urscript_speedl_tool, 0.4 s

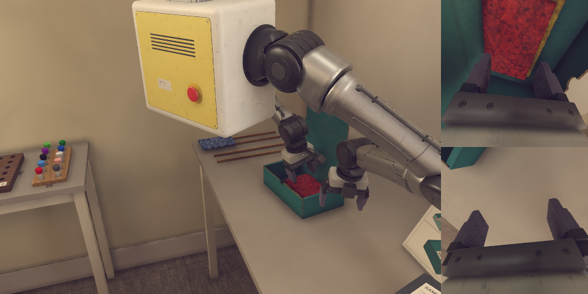R 302 644 933, -9 98 19, 99 11 -10, 94. L 237 683 1167, 21 97 9, -89 22 -39, 67. Base. Camera 1565, -3 44 90, 100 6 0

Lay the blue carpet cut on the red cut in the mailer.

speedl(in_tool([0.000, 0.000, 0.000, 0.00, 0.00, 0.00]), a=5) # right
rq_move(1) # right
speedl(in_tool([0.001, -0.013, -0.069, -0.17, 0.00, 0.02]), a=5) # left
rq_move(93) # left
set_base([0.000, 0.000, 0.000])
